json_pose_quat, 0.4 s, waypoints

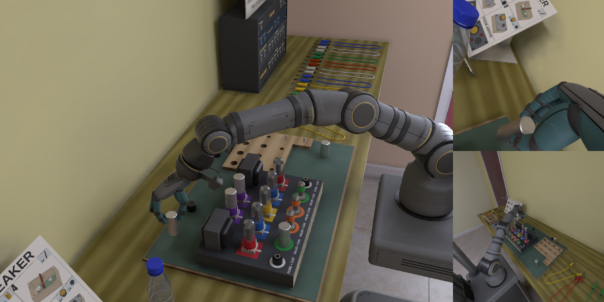R 594 359 126, 0 0 -100, 86 50 0, 19, tips 13 24 104, 17 56 105, 3 56 106. Base. Camera 194 988 781, 32 -77 -55, -94 -35 -5
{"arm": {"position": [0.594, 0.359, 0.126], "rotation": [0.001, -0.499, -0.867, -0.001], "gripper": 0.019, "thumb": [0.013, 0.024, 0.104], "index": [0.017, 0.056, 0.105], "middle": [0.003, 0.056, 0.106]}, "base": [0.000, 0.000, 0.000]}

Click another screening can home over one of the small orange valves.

{"arm": {"position": [0.451, 0.286, 0.209], "rotation": [0.002, -0.499, -0.866, 0.001], "gripper": 0.005, "thumb": [0.014, 0.034, 0.102], "index": [0.017, 0.049, 0.103], "middle": [0.003, 0.051, 0.104]}}
